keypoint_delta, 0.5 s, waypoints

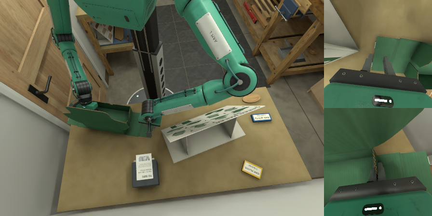R -481 857 373, -9 83 -56, -99 0 15, 2. L -114 836 326, -10 99 3, -98 -10 19, 32. Base. Camera 876, -5 89 46, 100 6 0

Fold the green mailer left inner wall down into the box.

R500508499494501502503501501 L503527498500499501500499501 B500500500
